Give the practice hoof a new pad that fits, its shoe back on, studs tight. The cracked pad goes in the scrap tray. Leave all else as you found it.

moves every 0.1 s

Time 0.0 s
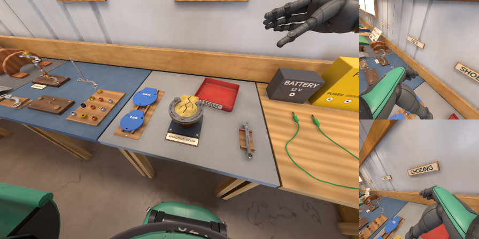C550 R561523343414547517506476597096t515488623i521606624m504606625r487607622l472604602e608569253 L457497337553560560573504432096t515512623i521394624m504394625r487393622l472396602e383520270 E509542

hold
R500503500e505499497 L500503501e502507506
R500512501e513501492 L501511502e506522516
R501522502499500500500e518507490 L501522503499500501500e509536523
R501528503e517513491 L501528503e511543526
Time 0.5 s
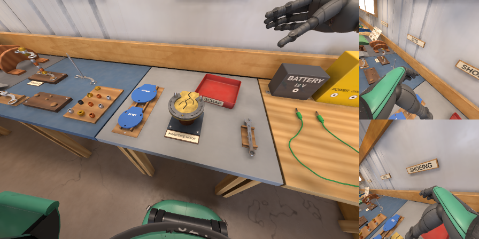C552 R560524342414548517506477597096t515488623i521606624m504606625r487607622l472604602e612564249 L456498335553560560573503432096t515512623i521394624m504394625r487393622l472396602e384522273 E509542

R500527502e515515492 L501527502e512544525
R500522499e513515494 L500522499e513541526
R500515497e511514498 L499516497501500500500e517538529
R500506497501500500500e509509501 L499507496e518528527
R499499498e506502500 L500500497e512512516
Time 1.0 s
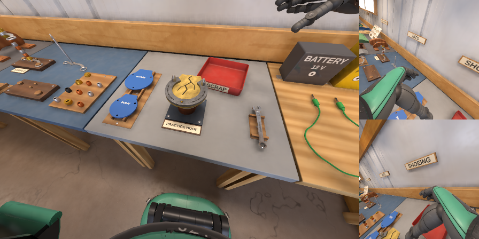C555 R559519336414548517506477597096t515488623i521606624m504606625r487607622l472604602e617558241 L455494328553560560573503432096t515512623i521394624m504394625r487393622l472396602e391529280 E509542

hold
hold
hold
hold
R501501501 B496497495
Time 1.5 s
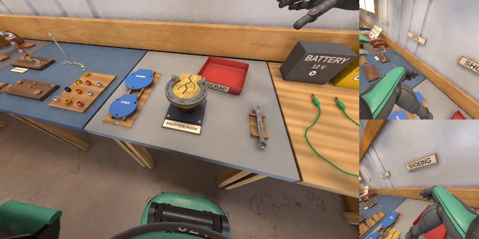C555 R559519336414548517506476597096t515488623i521606624m504606625r487607622l472604602e618557241 L455493328553560560573503432096t515512623i521394624m504394625r487393622l472396602e392530282 E509542

B488491484
B478484471
L504496494501500500500 B474482466
B478484471
hold
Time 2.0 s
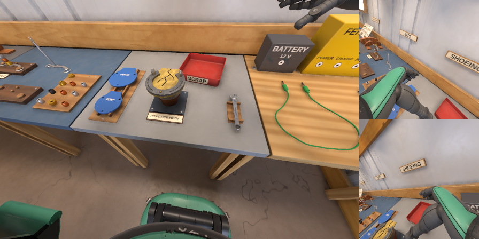C555 R559519336413547517506476597096t515488623i521606624m504606625r487607622l472604602e616558244 L455493328553559561573504432096t515512623i521394624m504394625r487393622l472396602e389530283 E509542

hold
hold
hold
hold
hold
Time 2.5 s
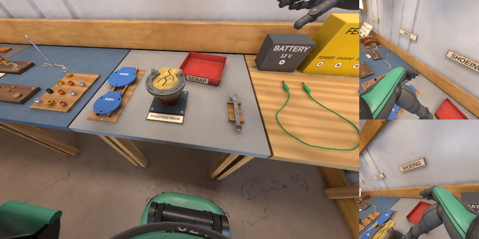C555 R559519336414547517506476597096t515488623i521606624m504606625r487607622l472604602e617557241 L455493328553560560573503432096t515512623i521394624m504394625r487393622l472396602e392530282 E509542

hold
hold
hold
hold
hold
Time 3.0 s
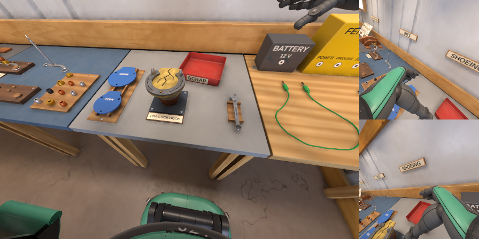C555 R559519336414548517506476597096t515488623i521606624m504606625r487607622l472604602e618557241 L455493328553560560573503432096t515512623i521394624m504394625r487393622l472396602e392530281 E509542

E493494
E478481
E463469
E462468
hold
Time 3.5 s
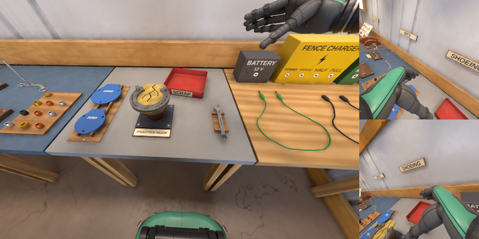C549 R545521341412548506494476597096t515488623i521606624m504606625r487607622l472604602e615559254 L443495321545560566581503442096t515512623i521394624m504394625r487393622l472396602e386532266 E502536

hold
hold
hold
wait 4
R498498499499499502500
R496496498498499504500
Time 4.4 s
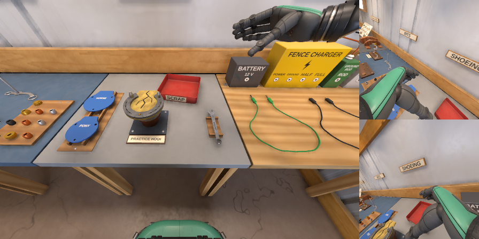C548 R542522342412547503491476597096t515488623i521606624m504606625r487607622l472604602e614560257 L440496319543560568583503444096t515512623i521394624m504394625r487393622l472396602e385532263 E500534

R493494496496498507500e500499501
R490491495494496510500e500498501
R487488494492495513500e499499503
R486484493490494517500e498500503
R485482492487493519500e498500504
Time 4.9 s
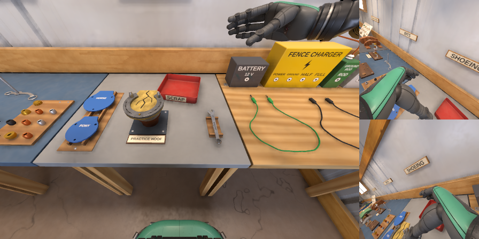C548 R536516338404528492488486598096t515488623i521606624m504606625r487607622l472604602e614560258 L440496319543560568583503444096t515512623i521394624m504394625r487393622l472396602e385532263 E500534

R485478491485492522500e497499504
R485476491482491524500e497500505
R487472492479490526500e497500505
R490471494476489528500e496500506
R493469496473488529500e496499506
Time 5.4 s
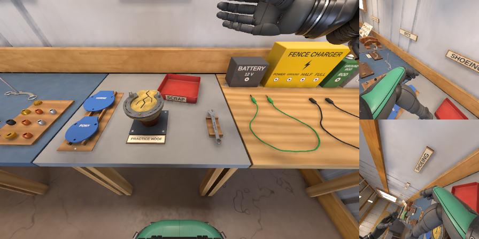C548 R530503334404486475474509596096t515488623i521606624m504606625r487607622l472604602e612559261 L440496319543560568583503444096t515512623i521394624m504394625r487393622l472396602e385532263 E500534

R496469499470486530500e496498506
R499470504467485531500e496498507
R502471510464484532500e495498508
R505475516461482533500e495499508
R507480521459481533500e495498508
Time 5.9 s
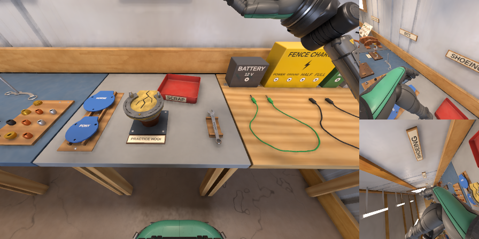C548 R531483337441421484434536566096t515488623i521606624m504606625r487607622l472604602e610558265 L440496319543560568583503444096t515512623i521394624m504394625r487393622l472396602e385532263 E500534

R508486527456479533500e495498508
R508491530454478533500e494497508
R507497533453476534500e494497507
R505502533452475534500e494498507
R502508532451473535500e494499508
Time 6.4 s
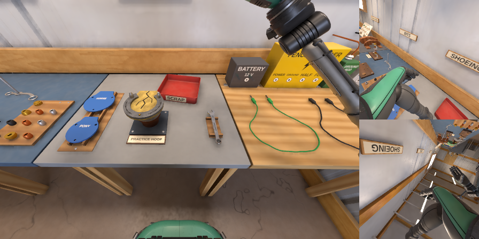C548 R536480355489411545401515505096t515488623i521606624m504606625r487607622l472604602e607557269 L440496319543560568583503444096t515512623i521394624m504394625r487393622l472396602e385533263 E500534

R500510529450472536500e494499507
R496511523450470537500e494499506
R492511515451469537500
R486512508452468536500
R480513503452468533500
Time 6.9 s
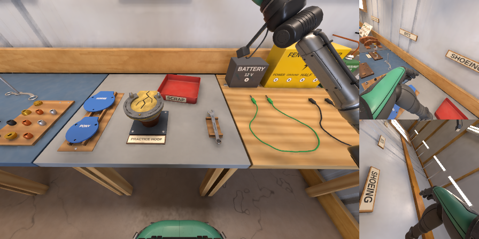C548 R533488368487474596424441473096t515488623i521606624m504606625r487607622l472604602e604557272 L440496319543560568583503444096t515512623i521394624m504394625r487393622l472396602e385533263 E500534

R472516498452469528500e494496508
R466523494452471520500
R458533490453474510500
R456543487456477497500e494481511
R460554483461479485500e496475511
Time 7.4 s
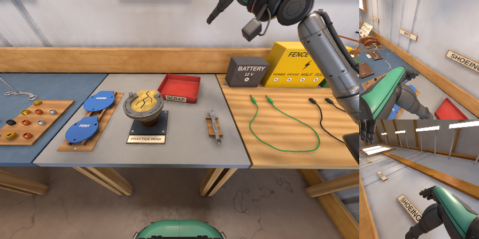C548 R512505364444542571450414511096t515488623i521606624m504606625r487607622l472604602e600552277 L440496319543560568583503444096t515512623i521394624m504394625r487393622l472396602e385532263 E500534

R471558481467481477500e498470509
R485558479473483473500e498470508
R499551477478484472500e499469505
R510544476480485473500e499470503
R517534476482486476500e499470502
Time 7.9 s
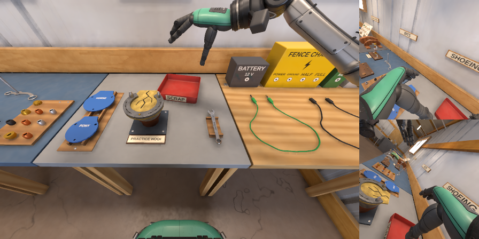C548 R507535351460589524414455523096t515488623i521606624m504606625r487607622l472604602e600536280 L440496319543560568583503444096t515512623i521394624m504394625r487393622l472396602e385532263 E500534

R522526476483486479500e499474500
R525519476485487482500e499477500
R525511478486489485500e499479499
R525506480487490488500e500482497
R523501482489491490500e499483498
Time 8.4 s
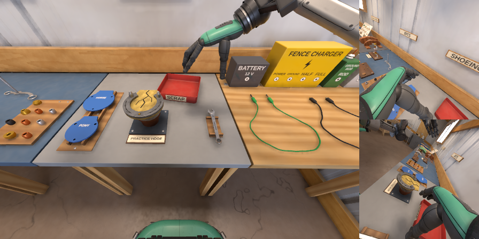C548 R520544338487599493401488510096t515488623i521606624m504606625r487607622l472604602e600525279 L440496319543560568583503444096t515512623i521394624m504394625r487393622l472396602e385532263 E500534

R520499485491492492500e498485499
R517499488492494494500e499488498
R514497491494495496500e499492499
R511497493496497497500e500495499
R506499495497498497500e498496501
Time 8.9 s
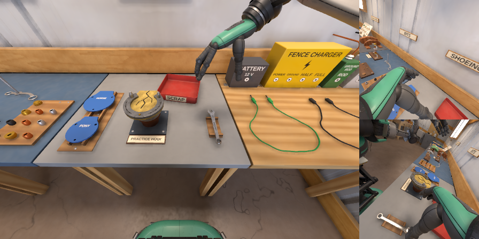C548 R529544332498598481400498500096t515488623i521606624m504606625r487607622l472604602e599520279 L440496319543560568583503444096t515512623i521394624m504394625r487393622l472396602e385533263 E500534

hold
R500499499
hold
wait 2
L500500500
L501502501498502502500
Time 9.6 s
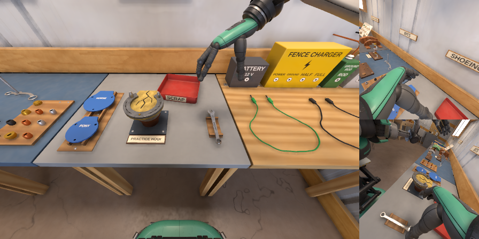C548 R530543331500598479400500499096t515488623i521606624m504606625r487607622l472604602e599519279 L440496319543560568583503444096t515512623i521394624m504394625r487393622l472396602e385532263 E500534

L503505502496505505500
L505509504494509507500
L507513505492512509500e498502498
L508517505491515512500e497500496
L509519505490519514500e497501496
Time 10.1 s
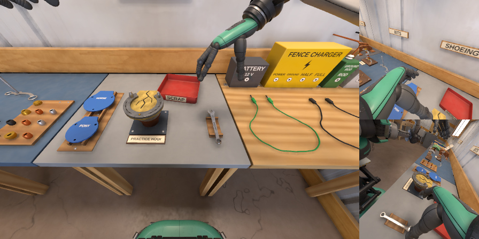C548 R530543331500598479400500499096t515488623i521606624m504606625r487607622l472604602e599519279 L443502320544573553571507430096t515512623i521394624m504394625r487393622l472396602e384533262 E500534

L509522505488522515500e498501497
L510523505488525515500e498501497
L510525504488529515500e497502496
L510526503489532514500e497502496
L509525502490534512500e497502496
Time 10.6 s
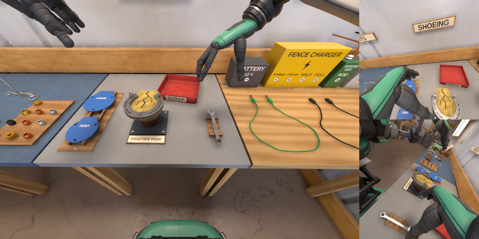C548 R530544331500598479400500499096t515488623i521606624m504606625r487607622l472604602e599519279 L448515321538591515529504404096t515512623i521394624m504394625r487393622l472396602e383533261 E500534

L507524501492536510500e497504496
L506522501495537508500e497502495
L505520501498538505500e497502495
L504517502501537502500e497502495
L502516504503536499500e497502495
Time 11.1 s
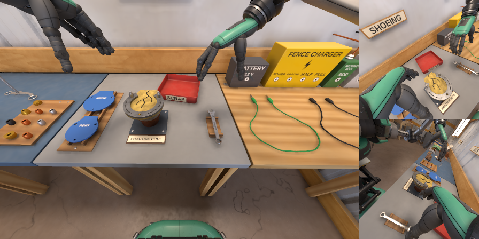C548 R530543331500598479400500499096t515488623i521606624m504606625r487607622l472604602e599519279 L451526321527596488471496404096t515512623i521394624m504394625r487393622l472396602e382534259 E500534

L501513506506533496500e496501493
L499511508509531493500e496502493
L498509510511527492500e496502493
L496508512513524491500e498502496
L495506514514520490500e498502496
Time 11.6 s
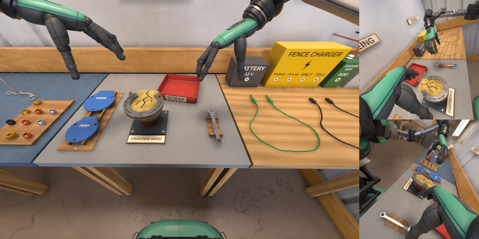C548 R530543331500598479400500499096t515488623i521606624m504606625r487607622l472604602e599519279 L451532325529595488423516438096t515512623i521394624m504394625r487393622l472396602e381535256 E500534

L494505515515516490500e497503494
L493504516516512491500e497503494
L492503516516510491500e498501496
L491502515514507492500e498501496
L491503514513505494500e498501497
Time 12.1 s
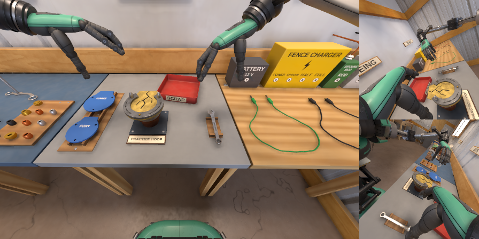C548 R530544331500598479400500499096t515488623i521606624m504606625r487607622l472604602e599519279 L448534334544590504417542463096t515512623i521394624m504394625r487393622l472396602e380536254 E500534

L492502512511503495500e498501496
L494501511509502496500e499501498
L495500508507501497500e499500497
L497501505505500498500
hold
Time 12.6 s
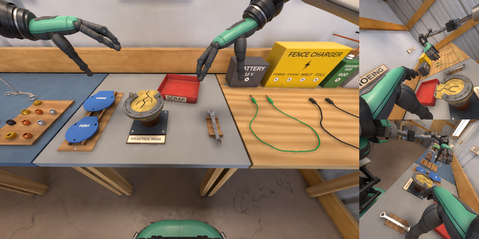C548 R530543331500598479400500499096t515488623i521606624m504606625r487607622l472604602e599519278 L445535339550585516419552473096t515512623i521394624m504394625r487393622l472396602e379536253 E500534

hold
hold
hold
Li499500500m500507500r500502500
Li497500500m500533494r500520501l501508504
Li495500500m501555473r501552487l503537506
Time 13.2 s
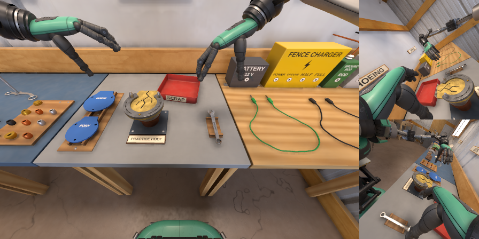C548 R530544331500598479400500499096t515488623i521606624m504606625r487607622l472604602e599519279 L445535340550585517420553473091t515512623i519394624m504417623r488407623l472401605e379537253 E500534

Li495500500m502550457r502562457l507561486
Lm502527461r502541447l506553460
Ll505526456
Lm500502493r501501488l501504474
Lm500501495r500500498
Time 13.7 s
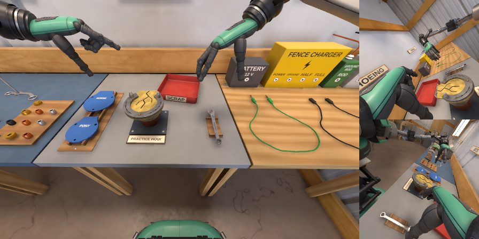C548 R530544331500598479400500499096t515488623i521606624m504606625r487607622l472604602e599519279 L445535340550585517420553473072t515512623i515395624m506456579r490460569l479462565e379537253 E500534

Lr500500498
Ri499500500m500493500r500499500 Lm500500497r500500498l500500498
Ri497500500m500467494r500480501l501492504 Lr500500498
Ri495500500m501445473r501448487l503463506 Lr500500498l500500498
Ri495500500m502450457r502438457l507439486 Ll500500498
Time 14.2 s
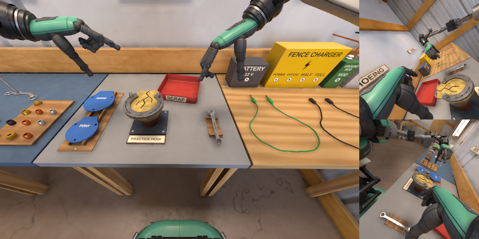C548 R530544331500598479400500499079t515488623i517605624m504560609r488567616l474579609e599519279 L445535340550585517420553473072t515512623i515395624m506456575r490460567l479461561e379537253 E500534

Rm502473461r502459447l506447460
Rr502486461l505474456
Rm500498493r501499488
Rm500499495r500500498
Rr500500498
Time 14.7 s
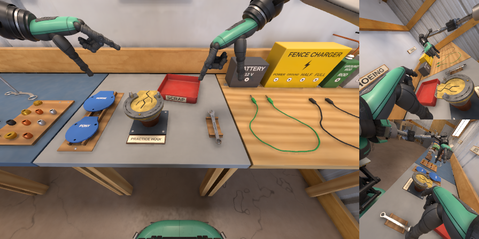C548 R530544331500598479400500499072t515488623i515605624m506544576r490540569l479538563e599519279 L445535340550585517420553473072t515512623i515395624m506456575r490460566l479461560e379537253 E500534

Rm500500497r500500498l500500498
Rr500500498
Rr500500498l500500498
Rl500500498
hold
R500501500t500503501i500492502l500501499 L500501500t500497501i500508502
R501504500t500508502i500486502 L504511501t500492502i500514502
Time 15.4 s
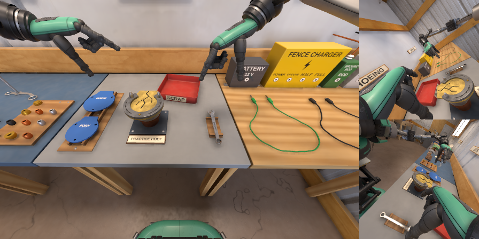C548 R530544331500598479400500499070t515488623i515604624m506544575r490540566l479539560e599519279 L445535340550585517419553473070t515512623i515396624m506456575r490460566l479461560e379537253 E500534

R501508499t500511501i500484497 L508522502t500489501i500516497
R501511499t500512500i500488493 L511529503t500488500i500512493
R501514499t500509498i500490486 L510527503500501500500t500491498i500510486
R502517500t500509493i501489486 L507517501t500491493i501511486
R502519500t500512486i501490490 L503506500t500488486i501510490
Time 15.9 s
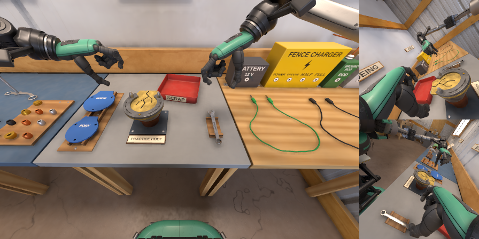C548 R530550331500598479400500500041t516505622i515580612m506544575r490540566l478539560e601522278 L449547341551585516419553474041t515495622i515421612m506456575r490460566l479461560e379540253 E500534

R502520499500500501500t500511485i501490496 Lt500489485i501510496
R502520499t501510489i501494499e505506497 Lt501490489i501506499
R502520500t501510495i501495500 Lt501490495i501505500
R502520499500501500500t501509498 Lt501491498
R502521499t500503499i501493498m500500499r500500499l500500499 Lt500497499i501507498m500500499r500500499l500500499
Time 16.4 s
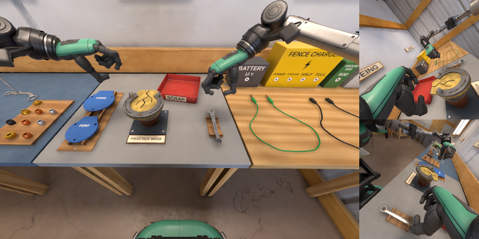C548 R531561331499598479400499500018t517524607i517569608m506544574r490540566l478539560e603525277 L449547341551585516419553474017t517476607i517431608m506457574r490460566l479461560e379540253 E500534

R502521499t500497500i500499500m501500500r500501500l501500500 Lt500503500i500501500m501500500r500499500
R501521500t500501500 Lt500499500r500499500
R501520500t500505499i500497499m500500499r500500499l500500499 Lt500495499i500503499m500500499r500500499
R501520500t501512496i502490495m500500497r500500497l500500497 Lt501488496i502510495m500500497r500500497l501499497
R501520499t501501500i500501500m499500500r500500501l500499500e502505498 Lt501499500i500499500m499500500r500501500l501500500
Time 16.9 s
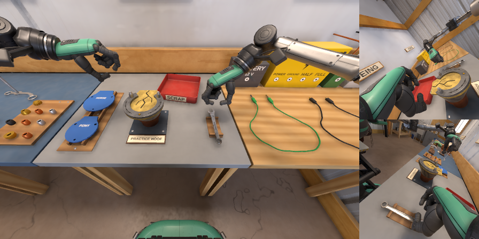C548 R532572331499598479400499500008t517530605i519561605m506544572r490540564l479539558e604530276 L449547341551585516419553474007t517470605i519439605m507457572r490460564l479461558e379540253 E500534

R500521499i499506502r500500502l500500501e501504499 Li499494502r500500501
R500519500t500495502m500500502 Lt500505502m500500502r500500502l500500502
R500519500
R500516500
R500513499
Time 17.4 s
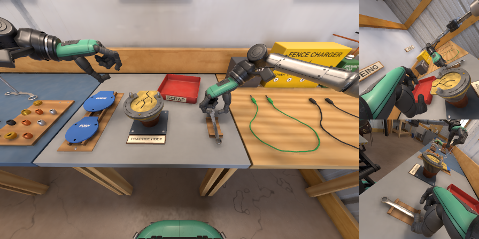C548 R532582331499598479400499500016t517525607i517569608m506543574r490540566l478539559e604533276 L449547341551585516419553474016t517475607i517431608m506457574r490460566l479461560e379540253 E500534

R500509500
R500505500
hold
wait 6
R502509499500501500500
R504518498501502501500
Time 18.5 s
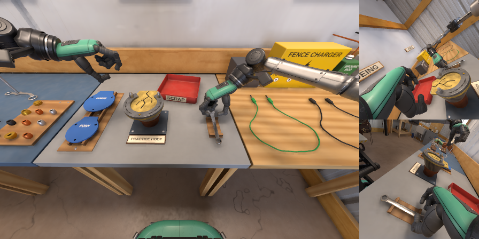C548 R532585331499598479400499501016t517525607i517569608m506543574r490540566l478539559e605535276 L449547341551585516419553474016t517475607i517431608m506457574r490460566l479461560e379540253 E500534

R504523497
R502521498501501500500
R501517499500501500500e501503499
R501513500
R501508500
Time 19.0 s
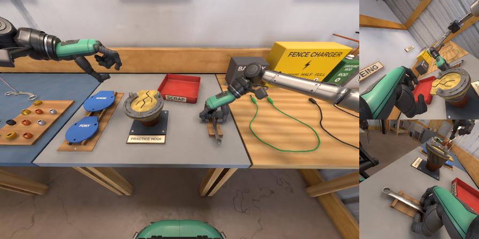C548 R533594330498598480400498503016t518525606i517569608m506543574r490540566l478539559e606537275 L449547341551585516419553474016t517475607i517431608m506457574r490460566l479461560e379540253 E500534

hold
Rt499500501
hold
Rt499502501i500497500
Rt499504501i500495500
hold
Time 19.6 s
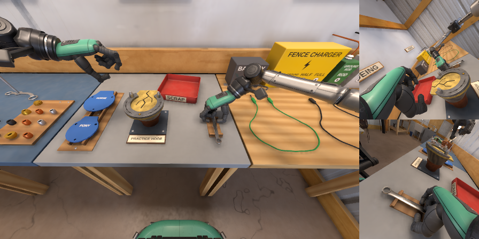C548 R533594331498598480400499503013t518526605i517565608m506544573r490540566l478539559e606538275 L449547341551585516419553474016t517475607i517431608m506457574r490460566l479461560e379540253 E500534

Ri501495500
Ri501495500
Rt500503501i501495500
Rt499503501i500495500
Rt499504501i500495500
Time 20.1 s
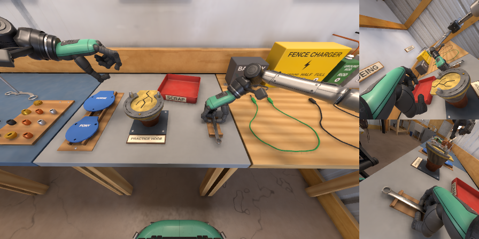C548 R533594331498598480400499503006t518530605i518558607m506543573r490540566l478539559e606538275 L449547341551585516419553474016t517475607i517431608m506457574r490460566l479461560e379540253 E500534

Rt499504501i500496500
Rt500504501i501496500
Rt500502501i500500501
Rt500505498i501494497m500500499r500500498l500500499
R500507499t501512494i502488492m500500497r500500497l501500497
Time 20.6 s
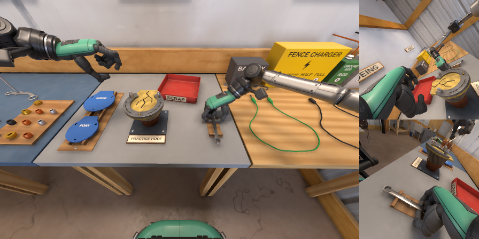C548 R533594331498598480400498503000t518534605i519555607m506544572r490540565l478539559e606538275 L449547341551585516419553474016t517475607i517431608m506457574r490460566l479461560e379540253 E500534

Rt501516491i503484489m500500497
Rt501514493i502488492m500500497r500500497l501501497
Rt501514494i501489494m500500497r500500497
Rr500500497l500500498
Rt501514493i502488493m500500497r500500497l500500498
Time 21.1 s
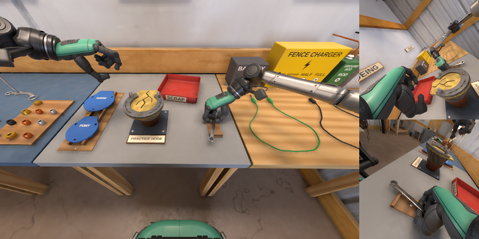C548 R533594331498598480400498503000t518539604i520550605m507544566r490540561l479540555e606538275 L449547341551585516419553474016t517475607i517431608m506457574r490460566l479461560e379540253 E500534

Rt501515492i502487492m500500497l500500498
R500504499499499500500t502515492m500501498r500501497l500501498
R500503499496496502500i503486492m500501498l500501498
R500500499493492504500i503486491
R500494498490490505500t502516491r499501498l500501499
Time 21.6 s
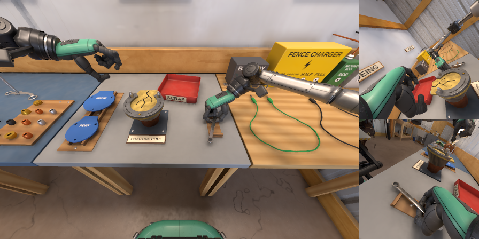C548 R533594330496596474400495496000t518539605i520549606m507545562r491541557l478541552e604539276 L449547341550585516419553474016t517475607i517431608m506457574r490460566l479461560e379540253 E500534

R500485498487490506500t502517490i503486490l500501499
R499472498486496508500t502516491i503487491r499501499
R498464499487504507500t501512494i502491494r500501499l500500499
R498466500492512505500r500502499e508491494
R497473500497517502500t502513492i503489492e517489487
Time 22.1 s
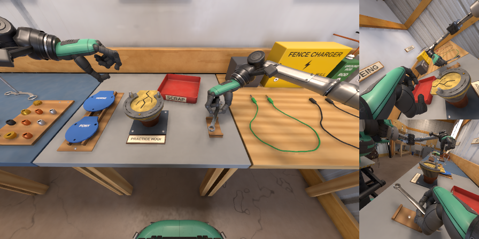C548 R532579329485589457401484503000t518540606i519550607m507545562r490543555l478542550e601538279 L449547341551585516419553474016t517475607i517431608m506457574r490460566l479461560e379540253 E500534

R497478499499519501500t502515491i503487491e521490482
R496479500500520501500t502517489i503486489
R496478500501520501500t503518488i504485488
R497479500501520501500
R497479499500519501500
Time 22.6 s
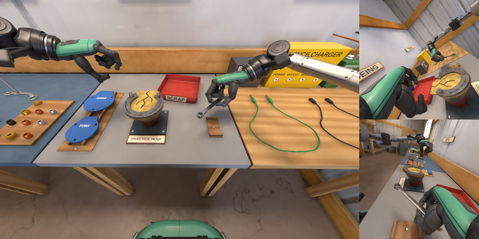C548 R530570329471589465407483533000t518540606i519550607m507545562r490543555l478542550e611534270 L449547341551585516419553474016t517475607i517431608m506457574r490460566l479461560e379540253 E500534

R496479499500519501500
R495480499500520501500
R495481499500520501500
R492486498500520501500e510490484
R488490496500519501500e508489486
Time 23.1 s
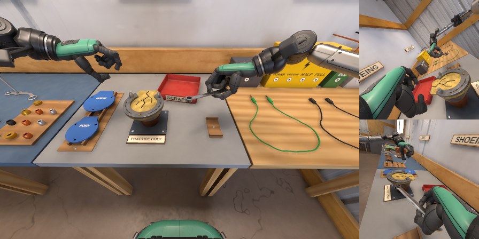C548 R526560329459588479427482566000t518540606i519550607m507545562r490543555l478542550e617530261 L449547341551585516419553474016t517475607i517431608m506457574r490460566l479461560e379540253 E500534

R485495495500519500500
R483498494500520500500
R481499493500520500500
R481499493499520501500
R481499493499520500500
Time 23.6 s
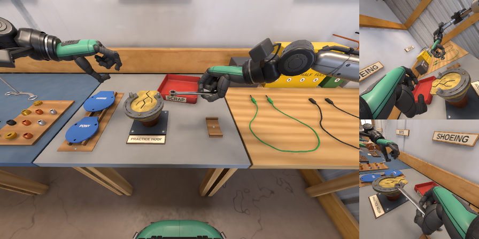C548 R517559327454588492451482585000t518540606i519550607m507545562r490543555l478542550e619525257 L449547341551585516419553474016t517475607i517431608m506457574r490460566l479461560e379540253 E500534

R481500493499520500500
R480499493500520500500
R480499494500520500500e488488516
R480499494500520500500
R481499494499520500500
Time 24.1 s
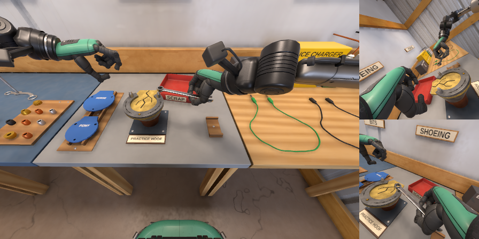C548 R507559323454588510486482597000t518540606i519550607m507545562r490543555l478542550e614519264 L449547341550585516419553474016t517475607i517431608m506457574r490460566l479461560e379540253 E500534

R483499494500518501500
R486499496500515501500
R492499497
R497499499500503500500
hold
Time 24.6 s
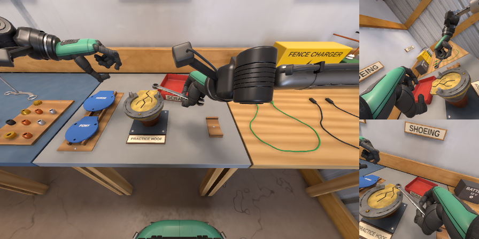C548 R502559322456588518503482598000t518540606i519550607m507545562r490543555l478542550e607516271 L449547341550585516419553474016t517475607i517431608m506457574r490460566l479461560e379540253 E500534

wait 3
R500500500
hold
hold
R500500500
hold
hold
